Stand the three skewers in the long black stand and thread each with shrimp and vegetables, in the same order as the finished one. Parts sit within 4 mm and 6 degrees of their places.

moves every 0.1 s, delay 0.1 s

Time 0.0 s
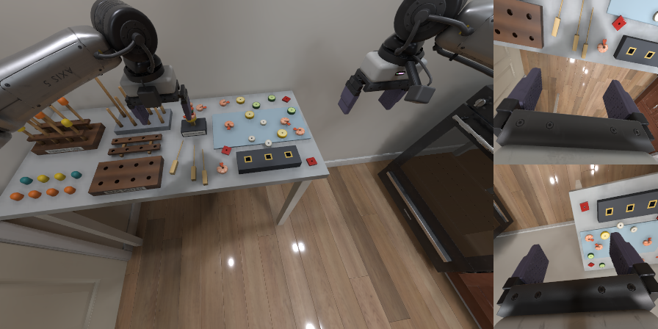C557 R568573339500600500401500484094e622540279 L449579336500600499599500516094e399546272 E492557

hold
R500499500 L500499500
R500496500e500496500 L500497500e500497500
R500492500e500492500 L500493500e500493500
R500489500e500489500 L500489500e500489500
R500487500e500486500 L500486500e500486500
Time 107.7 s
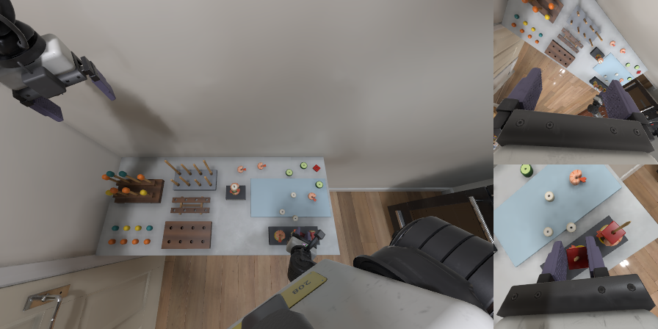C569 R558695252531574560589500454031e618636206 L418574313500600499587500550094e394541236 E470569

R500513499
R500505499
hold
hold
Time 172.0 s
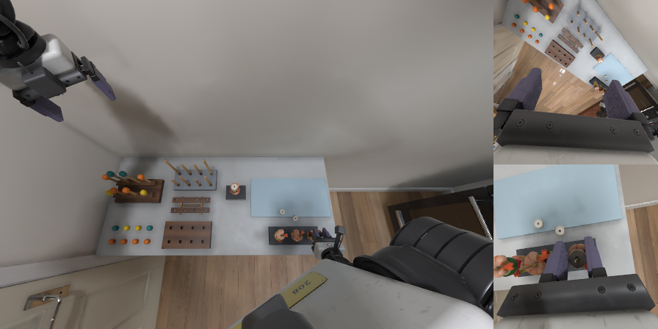C569 R575694253500574567600500501028e644616225 L418574313500600499587500550094e394541236 E470569

hold
hold
hold
R500488499
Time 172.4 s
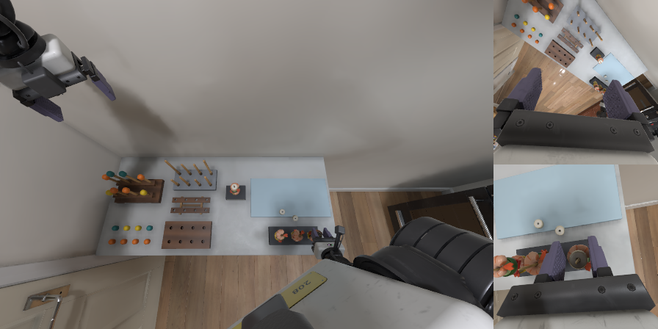C569 R575694253500574567600500501036e644616225 L418574313500600499587500550094e394541236 E470569

R498476499499500500500
R490469507497500500500
R478470518494500500500
R468483528491500500500
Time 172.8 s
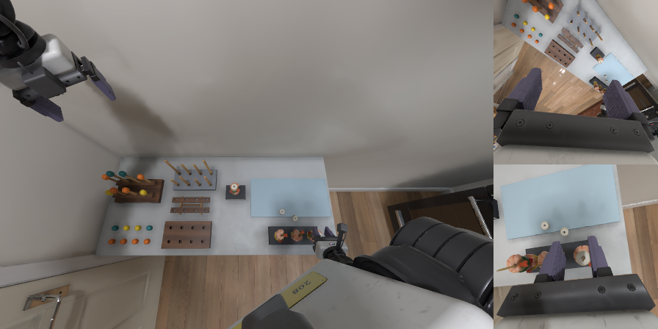C569 R572684255500576565600500501036e646614226 L418574313500600499587500550094e393541236 E470569

R464500534489500500500
R463516535488500500500
R467528532488500500500
R471538527488500500500
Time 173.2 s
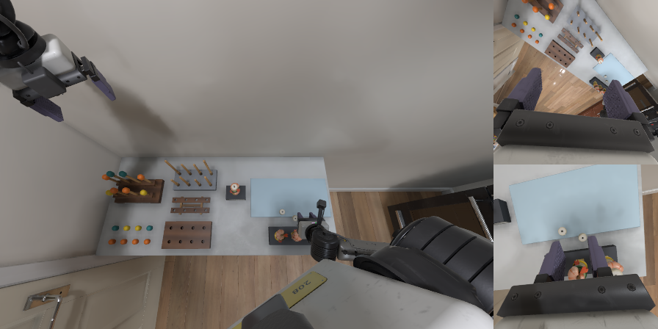C569 R557686269500586552600500501036e638626233 L418574313500600499587500550094e394541236 E470569

R475543524488500500500
R479547520490500501500
R483546516492500501500
R490539509495500500500
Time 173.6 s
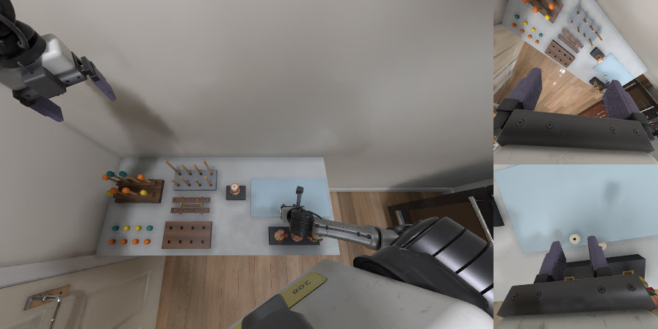C569 R547705278500593538600500501036e625639241 L418574313500600499587500550094e394541236 E470569

R496528504498500500500
R500515500
R500505499
R500500500
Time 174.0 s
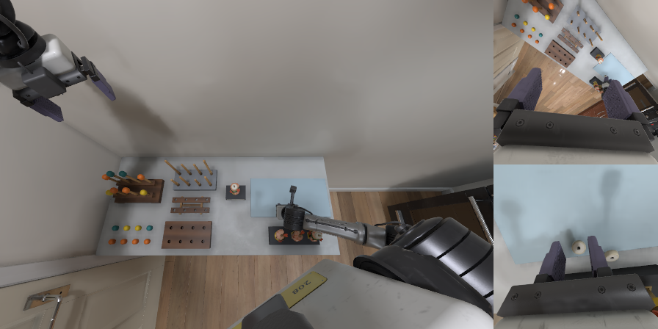C569 R545715280500594535600500500036e619643244 L418574313500600499587500550094e394541236 E470569

hold
R500501500
R500508500
R500515500
R500519499
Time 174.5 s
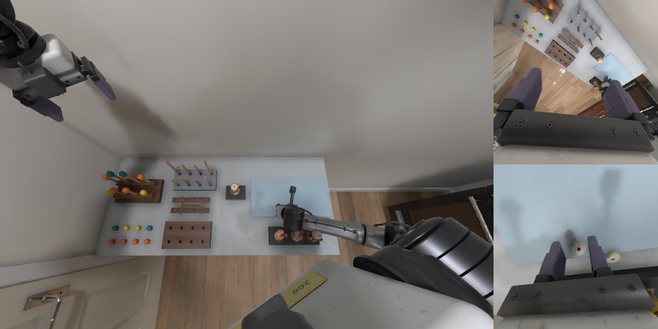C569 R545717280500594535600500501036e618644244 L418574313500600499587500550094e394541236 E470569

R499519499500500500497
R500517500
R500513500
R500508500
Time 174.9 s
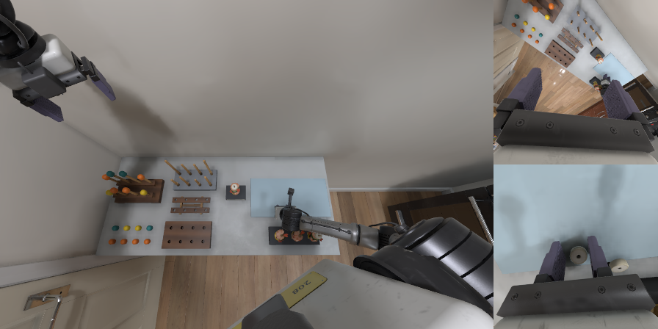C569 R545724280500594535600500501036e616645243 L418574313500600499587500550094e394541236 E470569

R500503500500500500497
R500500500
R501500500500500500497
R500500500
